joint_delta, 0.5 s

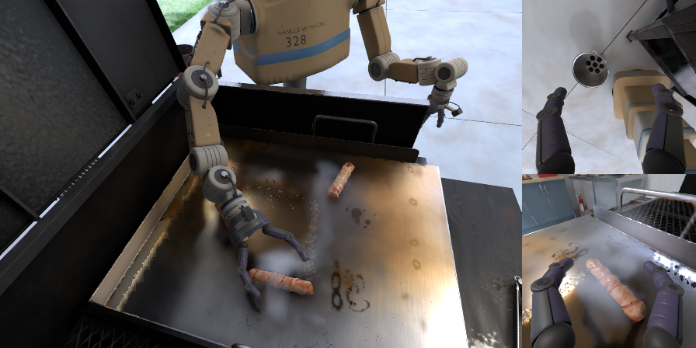R joints 78 44 -116 39 14 11 -157, 705 -493 234, 93 12 -35, 10 -99 -10, 107, tips 0 -62 146, 0 61 147. L joints 31 1 -2 86 4 -116 87, 452 279 112, 0 0 -100, 0 -100 0, 126, tips 0 75 146, 0 -74 147. Torso joints 458. Camera 944 -624 806, -64 29 -71, 47 88 -6

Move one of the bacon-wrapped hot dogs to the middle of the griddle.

R529490462503433506487469t500513500i500479500 L500500500500500501500500
